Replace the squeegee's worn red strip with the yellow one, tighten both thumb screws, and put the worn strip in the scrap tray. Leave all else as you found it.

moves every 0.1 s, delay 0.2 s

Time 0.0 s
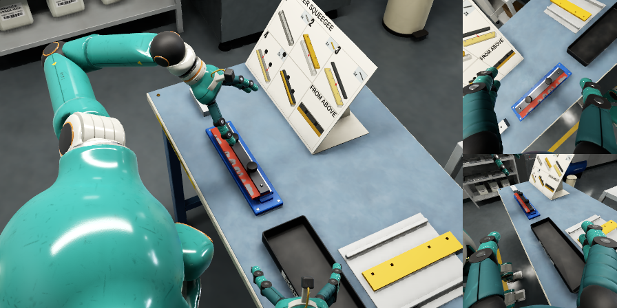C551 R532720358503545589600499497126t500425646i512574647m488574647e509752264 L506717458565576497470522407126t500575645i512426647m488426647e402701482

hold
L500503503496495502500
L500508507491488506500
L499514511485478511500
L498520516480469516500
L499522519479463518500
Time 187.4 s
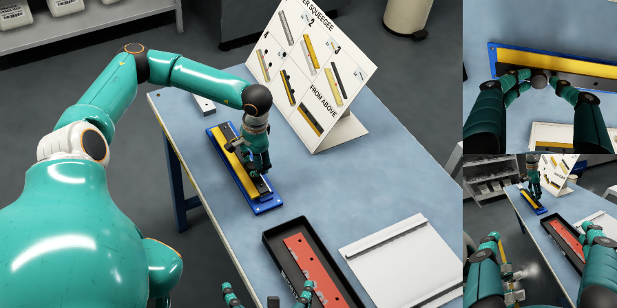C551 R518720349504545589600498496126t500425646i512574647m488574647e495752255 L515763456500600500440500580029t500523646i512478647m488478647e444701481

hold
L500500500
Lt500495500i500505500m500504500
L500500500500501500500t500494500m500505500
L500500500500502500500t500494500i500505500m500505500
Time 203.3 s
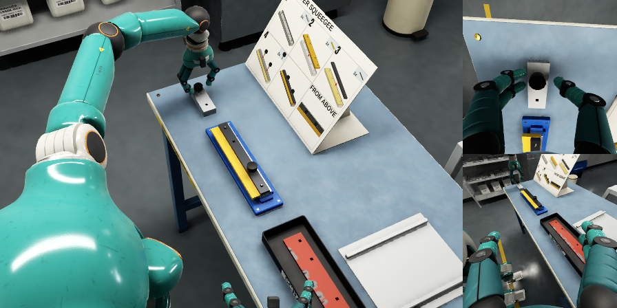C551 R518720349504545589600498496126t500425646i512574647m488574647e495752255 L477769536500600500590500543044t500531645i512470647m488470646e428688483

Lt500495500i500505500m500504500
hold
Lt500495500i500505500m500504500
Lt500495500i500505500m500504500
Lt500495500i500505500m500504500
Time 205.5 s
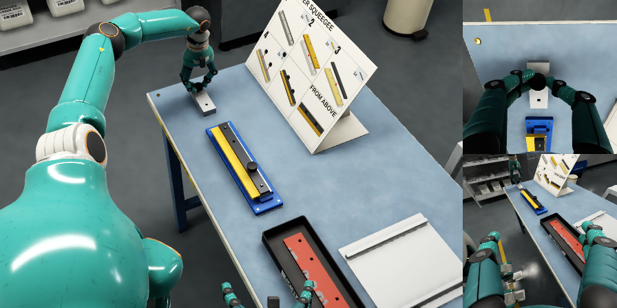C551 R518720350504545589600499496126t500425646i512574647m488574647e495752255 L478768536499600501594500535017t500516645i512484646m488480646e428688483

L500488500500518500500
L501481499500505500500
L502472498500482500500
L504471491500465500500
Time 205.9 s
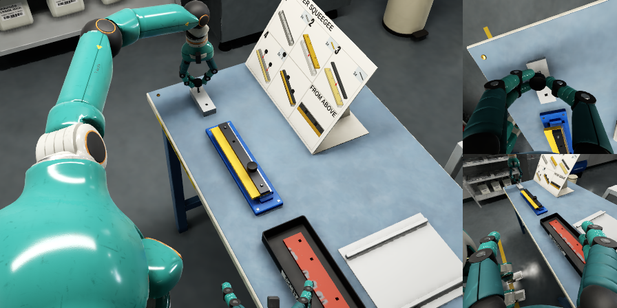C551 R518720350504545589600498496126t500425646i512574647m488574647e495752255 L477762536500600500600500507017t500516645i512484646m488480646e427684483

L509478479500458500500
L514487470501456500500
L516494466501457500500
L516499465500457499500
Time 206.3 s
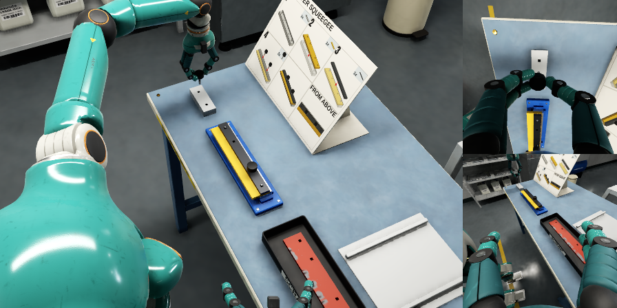C551 R518720350504545589600498496126t500425646i512574647m488574647e495752255 L480751529499600500582500557017t500516645i512484646m488480646e424676482

L516500465500456499500
L517500464500456499500
L517500464500456499500
L516501464499455500500
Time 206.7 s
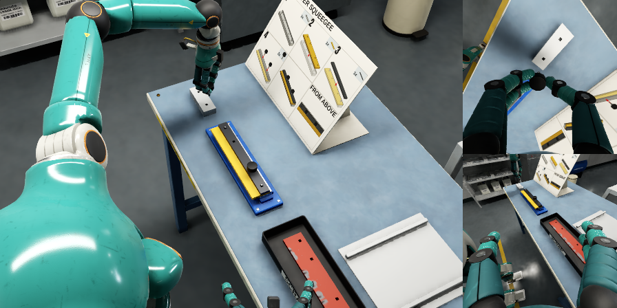C551 R518720350504545589600499496126t500425646i512574647m488574647e495752255 L488751514499600501531500595017t500516645i512484646m488480646e423673482

L516501464499456500500
L517500464500457499500
L516500466500459499500e508502501
L514500469500461500500
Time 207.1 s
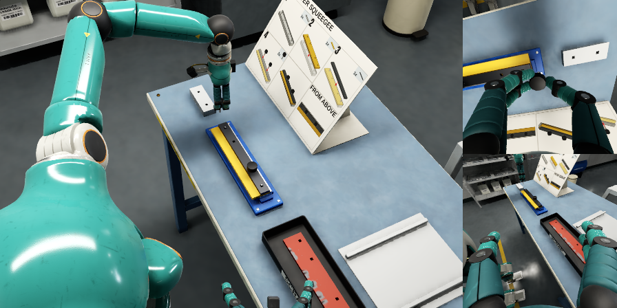C551 R518720350504545589600498496126t500425646i512574647m488574647e495752255 L494751500499600500473500596017t500516645i512484646m488480646e424673482

L512501473500466500500
L510504477500472500500
L508506483500477500500
L505508488499482499500
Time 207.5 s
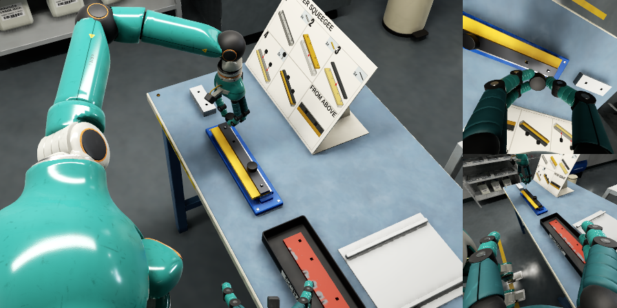C551 R518720349504545589600498496126t500425646i512574647m488574647e495752255 L501751485500600500421500562017t500516645i512484646m488480646e429676482

L502508494499488499500
L501506498500493500500t500483493m500516494
hold
L500500500500499500500
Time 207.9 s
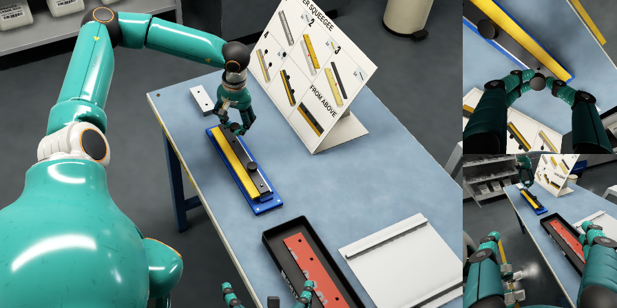C551 R518720349504545589600498496126t500425646i512574647m488574647e495752255 L503754480500600499409501542017t500516645i512484646m488480646e430678483

hold
hold
L499501500
L499503500501500500500
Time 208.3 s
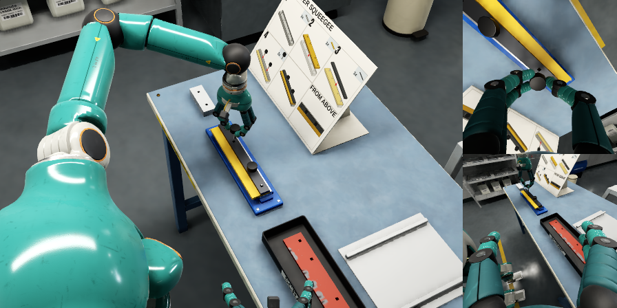C551 R518720349504545589600498496126t500425646i512574647m488574647e495752255 L503755480500600499408500539017t500516645i512484646m488480646e430679483

L499505500
L500506499
L500506500
L500505500
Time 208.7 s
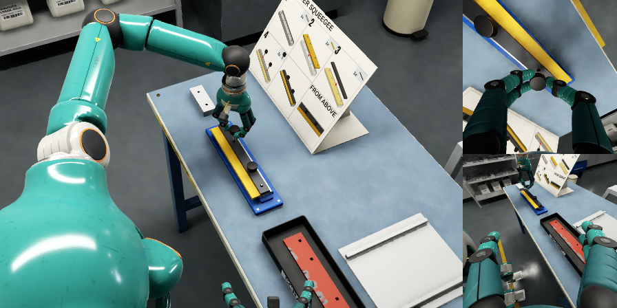C551 R518720349504545589600498496126t500425646i512574647m488574647e495752255 L503756480500600500408500539017t500516645i512484646m488480646e430679483

L500505500
L500507499
L500500500
hold
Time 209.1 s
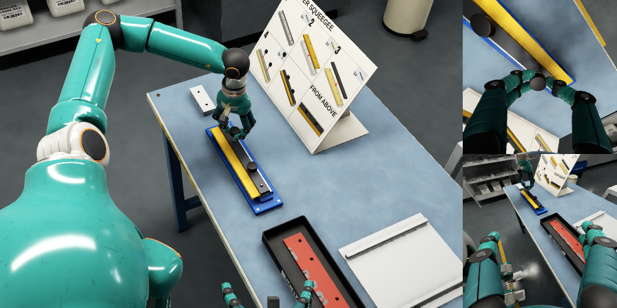C551 R518719349504545589600498496126t500425646i512574647m488574647e495752255 L503758480501600501408500539017t500517645i512484646m488481646e430680483

hold
hold
Li500513495
hold
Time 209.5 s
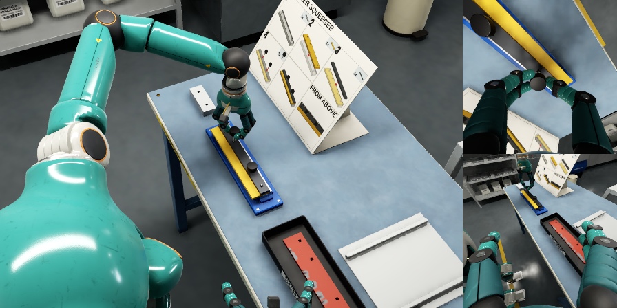C551 R518720349504545589600499496126t500425646i512574647m488574647e495752255 L503757480500600500408500539017t500517645i512484646m488481646e430680483

Lt500479491i500516494m500518493
L500501500t500477489i500518493m500520492
L500502500t500476488
Lm500521491
L500502500
L500503500
hold
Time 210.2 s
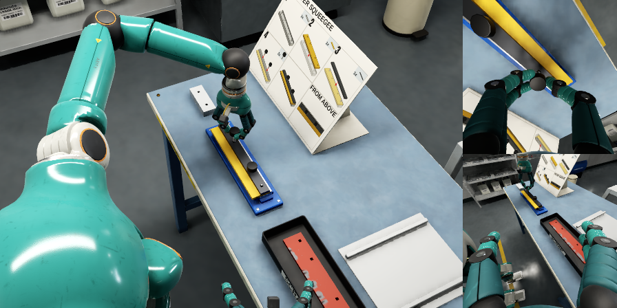C551 R518720349504545589600498496126t500425646i512574647m488574647e495752255 L503758480500600500408500539016t500516645i512485646m488481646e430680483

L499501500
hold
L500500501
L501499502
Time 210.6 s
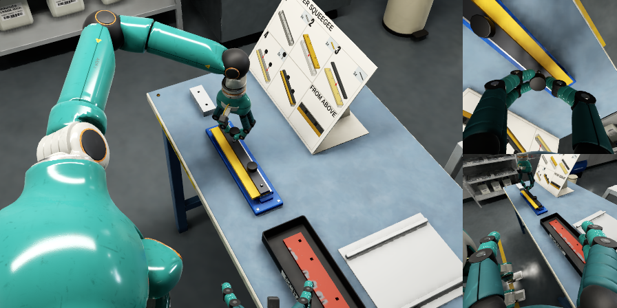C551 R518720349504545589600499496126t500425646i512574647m488574647e495752255 L503758480500600500408500539016t500516645i512484646m488481646e430680483

L501499501
L500501500
L500502500
L500503500
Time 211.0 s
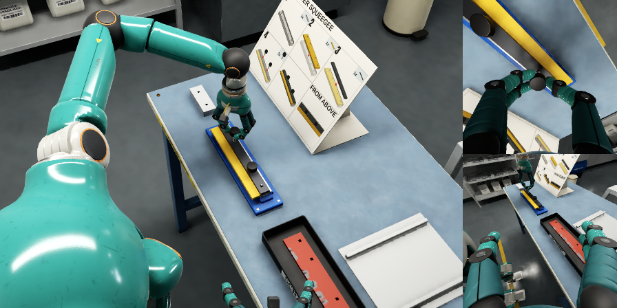C551 R518720349504545589600498496126t500425646i512574647m488574647e495752255 L503758480500600500408500539016t500516645i512484646m488481646e430680483

L500504500
L500503500
L500503500
L500503500499500500500
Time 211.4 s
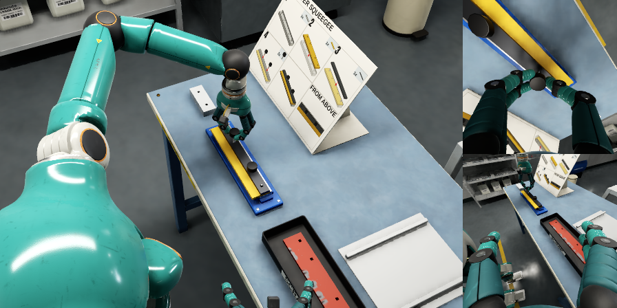C551 R518720349504545589600498496126t500425646i512574647m488574647e495752255 L503759480500600500408500539016t500516645i512484646m488481646e430680483

L500503501
L500502501
L500502500
L500503500
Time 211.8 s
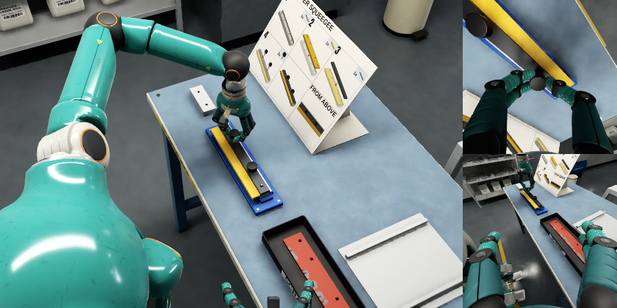C551 R518720349504545589600498496126t500425646i512574647m488574647e495752255 L503760480500600499408500539016t500516645i512484646m488481646e431681483

L500503500
L500503500499500501500
L500503500
L500503500
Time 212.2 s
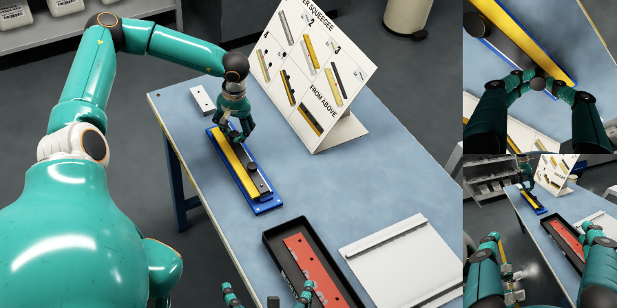C551 R518720349504545589600498496126t500425646i512574647m488574647e495752255 L503761480500600499408500539016t500516645i512484646m488481646e431682483

L500502500
L500502500
L501503501
L500503500499500500500
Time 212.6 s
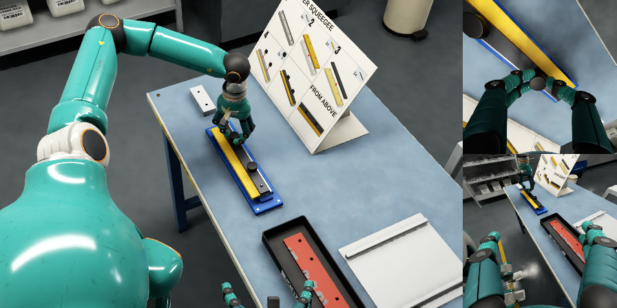C551 R518720349504545589600498496126t500425646i512574647m488574647e495752255 L503762480499600498408500539016t500516645i512485646m488481646e431682483

hold
L500503500
L500503500500500499500
L500504500
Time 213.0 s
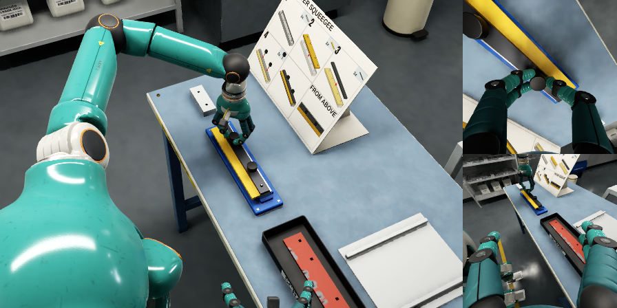C551 R518720349504545589600498496126t500425646i512574647m488574647e495752255 L503762480499600497408501539016t500516645i512485646m488481645e431682483

L500503500500500499500
L500503500500500499500
hold
L500502500
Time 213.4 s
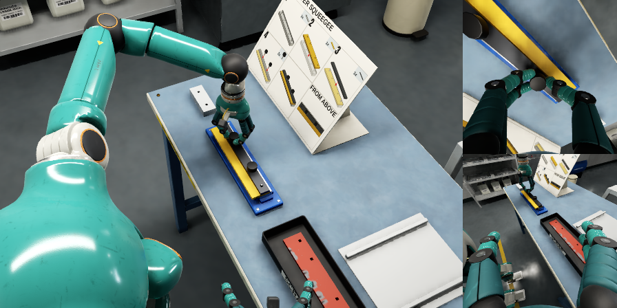C551 R518720349504545589600499496126t500425646i512574647m488574647e495752255 L503763480501600498408502539016t500516645i512485646m488481645e430682483

hold
L500500500
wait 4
L500501500500504500500
L500501501500523500500t500481491i500515494m500518493
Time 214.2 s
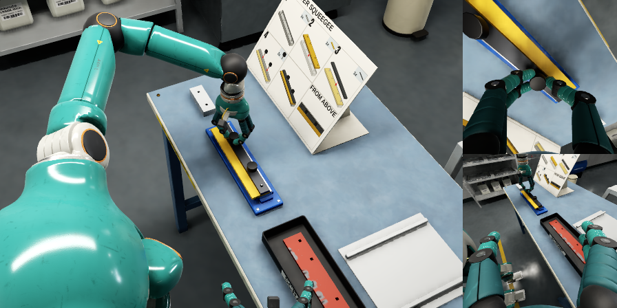C551 R518720349504545589600498496126t500425646i512574647m488574647e495752255 L502762480502600498408502539016t500516645i512485646m488481645e430681483

L500501502500543499500t500484493i500513495m500515494
L500501502500552499500t500486495i500511496m500513495
L500501502501555499500t500487496i500509497m500512496
L500501502501555499500t500488496m500512496
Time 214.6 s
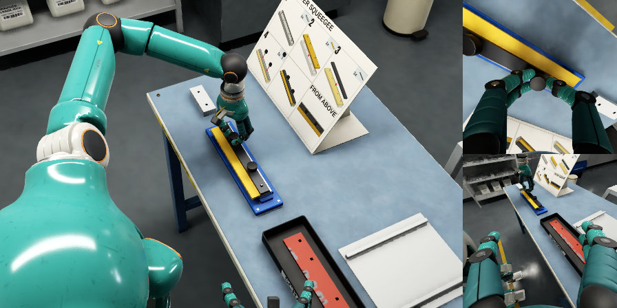C551 R518720349504545589600498496126t500425646i512574647m488574647e495752255 L502762480502600498434503575017t500517645i512485646m488481645e430682483

L500501502500555499500t500489496i500508497m500511496
L501501502500554500500
L501501502501554499500t500490497i500507498m500510497
L501501502501554499500
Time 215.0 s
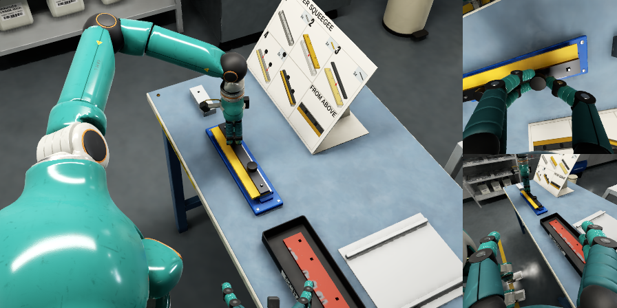C551 R518720349504545589600498496126t500425646i512574647m488574647e495752255 L503762481502600498501502600017t500517645i512484646m488481646e430682483

L501501502500555499500
L501501501500554500500
L501501501501554499500
L501501501501555499500
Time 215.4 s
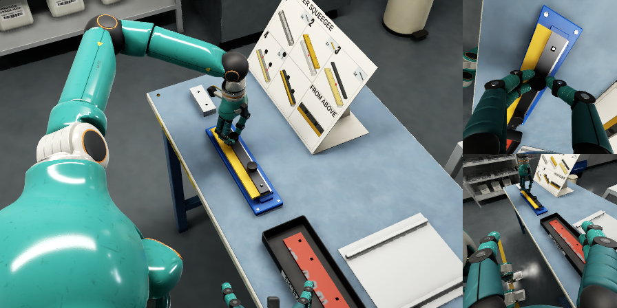C551 R518720349504545589600499496126t500425646i512574647m488574647e495752255 L504762481502600497581500559018t500517645i512484647m488480646e431684483

L501501501501554499500
L501501501501554499500
L501501500501555499500e501499500
L501501500501555499500
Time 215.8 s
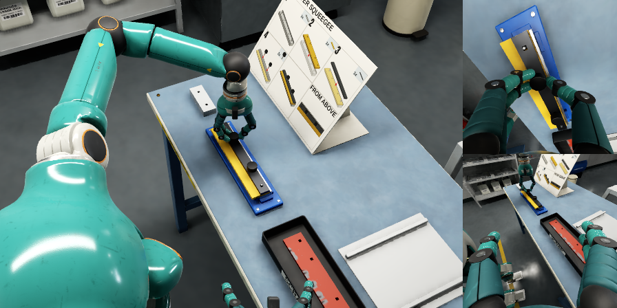C551 R518720349504545589600498496126t500425646i512574647m488574647e495752255 L504762481502600498598498481018t500517646i512484647m488480646e431684483

L500501500500555499500
L500501500500554499500
L500501500501554499500
L500501500501555499500
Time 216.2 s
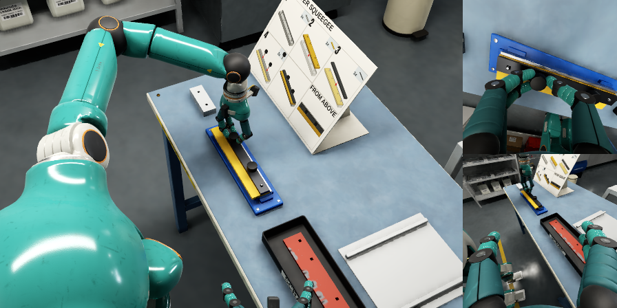C551 R518720349504545589600498496126t500425646i512574647m488574647e495753255 L504762480502600497552497414018t500518646i512485646m488481646e431684483

L500501500501555499500
L499501500501554499500
L499501500501555499500
L499501501500555499500
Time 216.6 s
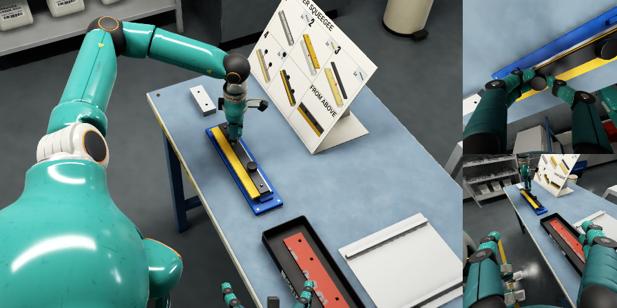C551 R518720349504545589600498496126t500425646i512574647m488574647e495753255 L504762480501600498482498402018t500518646i512485646m488481646e431684483

L499501501500555499500
L499501501501554499500i500506498m500508497
L499501501501551499500e499497500
L499501501500532499500
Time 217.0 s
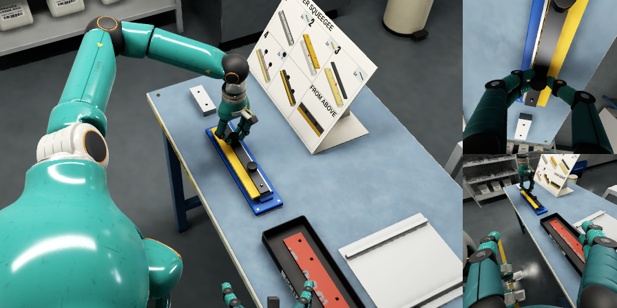C551 R518720349504545589600498496126t500425646i512574647m488574647e495753255 L503762479501600498415500447018t500518646i512485647m488481646e430684483

Lt500490496m500509497
hold
hold
L501501501500499500500t500492497i500505498m500507498
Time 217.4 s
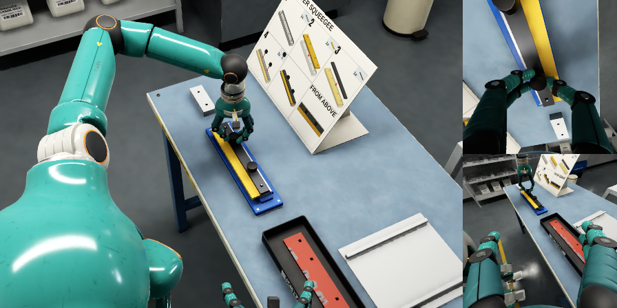C551 R518719349504545589600498496126t500425646i512574647m488574647e496753256 L503763479502600498400502493018t500517645i512484647m488481646e430683483

L501501501500498500500t500497499i500502499m500502499
L500501501501496500500t500501500i500499500m500499500
L500501501500490500500t500502500i500498500m500498500
L500501501500472500500t500503500i500496500m500497500
L500501501500455501500t500504500i500495500m500496500
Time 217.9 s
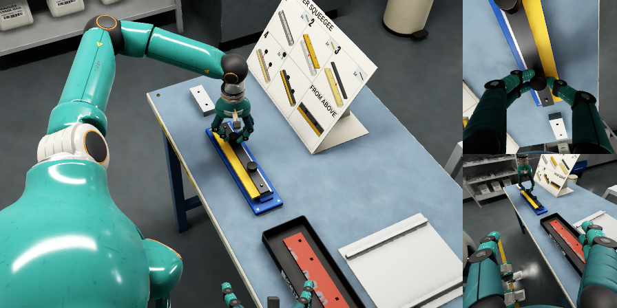C551 R518720349504545589600498496126t500425646i512574647m488574647e496753256 L503763479502600498400501490019t500518646i512484647m488480646e430683483

L500500501500447501500t500506500i500492500m500494501
L501499501500446501500i500493500m500497501
L501500500499445501500i500496500m500500501
L501500500499445500500i500499500
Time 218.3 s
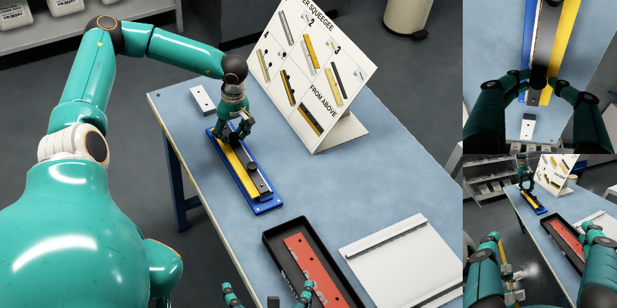C551 R518720350504545589600498496126t500425646i512574647m488574647e496753256 L503763480501600498423500437029t500523646i512478647m488475646e430684483

L500500500500445501500i500501500
L500500501500446501500
L501501500500446501500e500498500
L501500500500446501500
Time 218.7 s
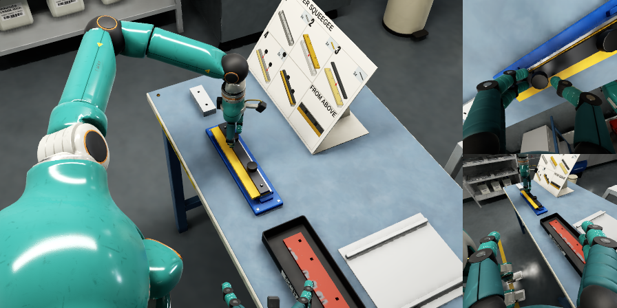C551 R518720350504545589600498496126t500425646i512574647m488574647e496753256 L503763480501600498495498400034t500526646i512474647m488475647e430684483

L501500500500445501500
R500500500 L500500500500445500500
L500500500500446500500
L500500501499446501500
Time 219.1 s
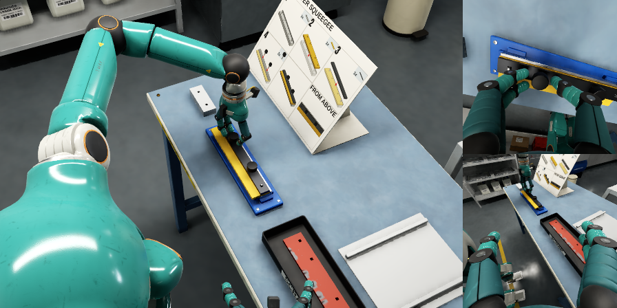C551 R518720349504545589600498496126t500425646i512574647m488574647e496753256 L503763480501600498578498437034t500526646i512475647m488475647e430684483

L501500501499445501500
L501500500500446501500
L500500500500446501500
L500500500499446501500
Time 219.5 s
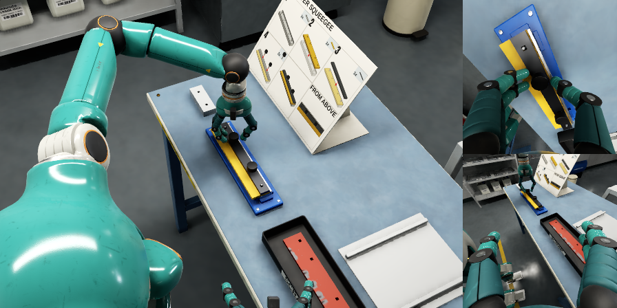C551 R518720350504545589600498496126t500425646i512574647m488574647e496753256 L504763480501600498599499515034t500526646i512475647m488475647e431684483

L500500501499445501500e502495499
L500501501500446501500
L500499501500445501500
L498504499499445501500
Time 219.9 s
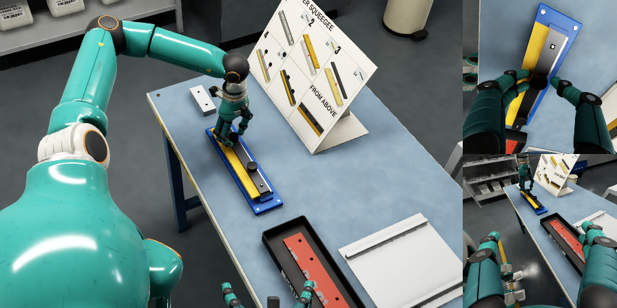C551 R518719350504545589600498496126t500425646i512574647m488574647e494752255 L504762481502600498556501583034t500526646i512475647m488475647e431682483

L500499501500446500500
L499499501500446501500
L499500500499446501500
L500500500499446501500
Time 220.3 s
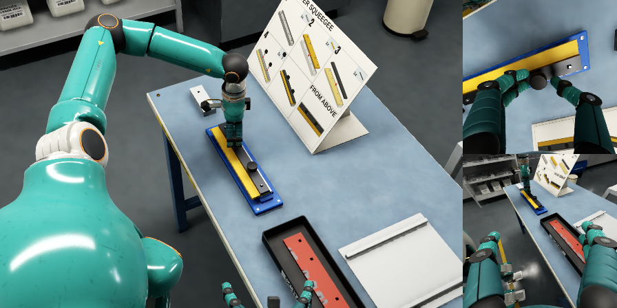C551 R518720350504545589600499496126t500425646i512574647m488574647e494752255 L503763481502600498476502597034t500526646i512475647m488475647e431682483

L500500500500446501500
L500500499500449501500
L499500499500468500500
L499500500500489500500
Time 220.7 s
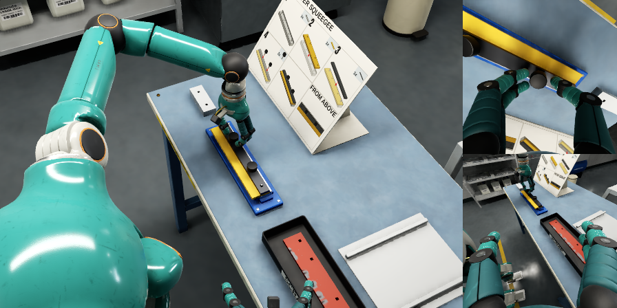C551 R518720350504545589600498496126t500425646i512574647m488574647e494752255 L503763481502600498413502549034t500526646i512475647m488475647e431682483

hold
hold
L501500500500501500500t500495500i500505500m500505500
L501500500500502500500m500506500
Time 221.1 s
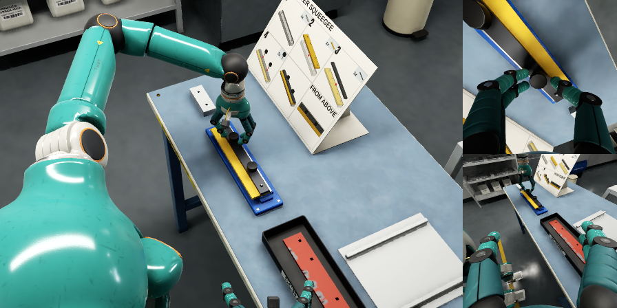C551 R518720350504545589600498496126t500425646i512574647m488574647e494752255 L503763481502600498405502531034t500526646i512475647m488475647e430682483

L500500500500503500500t500495500i500505500m500506500
L500500500500505500500t500495500i500505500m500506500
L500500500500510500500t500495500i500505500m500506500
L500500500500517500500t500499500i500501500m500506500
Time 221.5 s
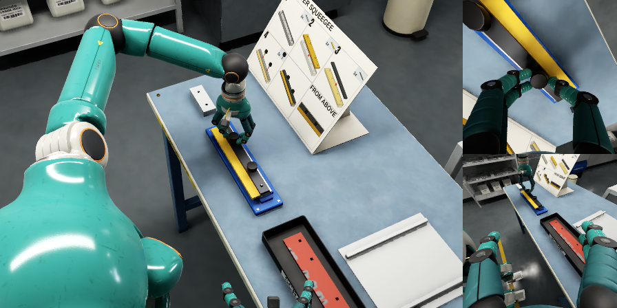C551 R518720350504545589600498496126t500425646i512574647m488574647e494752255 L503763481502600498407502536022t500520646i512480647m488482647e430682483

L500500500500533499500t500497499i500503499m500502499
L500501501500549499500t500492497i500506498m500504498
L500501500500556500500t500491496i500508497m500505497
L500500500501557499500t500491497
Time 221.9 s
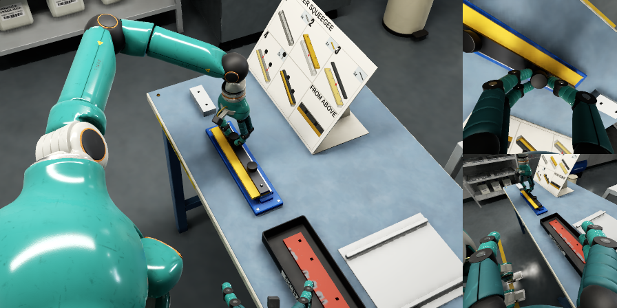C551 R518720350504545589600499496126t500425646i512574647m488574647e494752255 L503763481502600498427503568020t500520646i512480647m488484647e430683483

L500500500501557499500t500492497m500506498
L499500500501558499500t500491497i500508497m500507498
L499500500501558499500t500490496i500510497
L499500500501558499500m500508497
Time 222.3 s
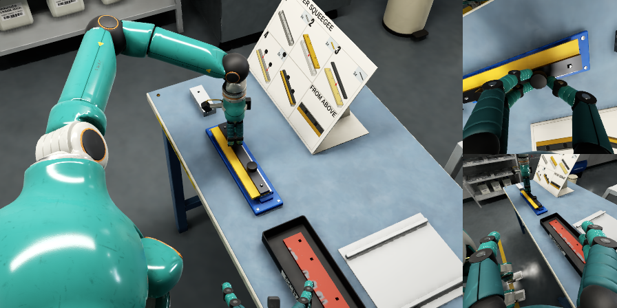C551 R518720349504545589600499496126t500425646i512574647m488574647e494752255 L504763481502600498516502599019t500518645i512481647m488484647e431684483

L499500500501557500500
L499499501501557500500
L499499501501558499500e500496500
L499500502500558499500
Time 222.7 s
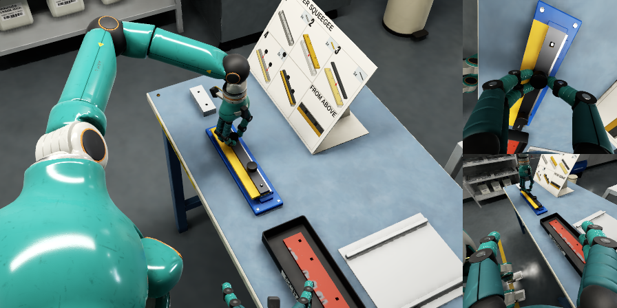C551 R518720349504545589600499496126t500425646i512574647m488574647e494752255 L504763480501600498586500551018t500518645i512481647m488485646e431684483

L499499502501557499500
L499499502501557499500
L499500502501558499500
L500499503500558499500
